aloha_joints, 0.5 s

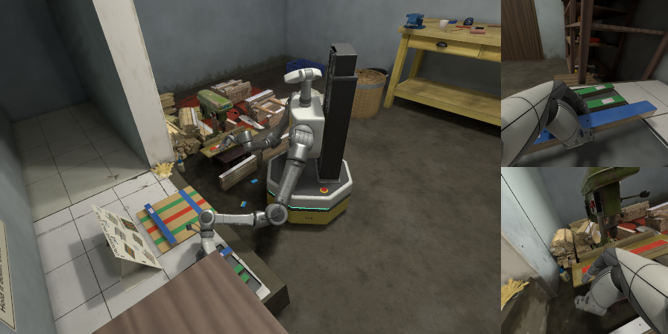R joints 21 16 -46 117 -31 -103 132, 599 -127 113, 73 26 -64, 31 -95 -3, 16, tips 15 28 134, 17 73 135, 6 47 81, -11 43 72. L joints 15 46 5 76 -9 -94 135, 519 798 82, 42 46 -78, 73 -68 -1, 26, tips 15 -28 134, 25 -71 136, 7 -71 135, -10 -44 64. Torso joints 136. Base. Camera 170 1428 1159, 12 -78 -61, -99 -10 -5
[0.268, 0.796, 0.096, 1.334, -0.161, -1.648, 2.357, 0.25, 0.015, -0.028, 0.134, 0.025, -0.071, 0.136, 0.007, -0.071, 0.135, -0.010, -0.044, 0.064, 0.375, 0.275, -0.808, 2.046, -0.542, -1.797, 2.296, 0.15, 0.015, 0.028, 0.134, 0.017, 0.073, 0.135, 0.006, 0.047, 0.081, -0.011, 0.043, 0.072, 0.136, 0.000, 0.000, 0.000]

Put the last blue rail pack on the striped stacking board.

[0.171, 0.812, 0.097, 1.761, -0.148, -1.683, 2.249, 0.11, 0.019, -0.065, 0.119, 0.023, -0.050, 0.128, 0.006, -0.053, 0.127, -0.011, -0.046, 0.060, 0.376, 0.275, -0.807, 2.046, -0.541, -1.798, 2.295, 0.15, 0.015, 0.027, 0.134, 0.016, 0.073, 0.135, 0.006, 0.047, 0.081, -0.011, 0.044, 0.072, 0.136, 0.000, 0.000, 0.000]
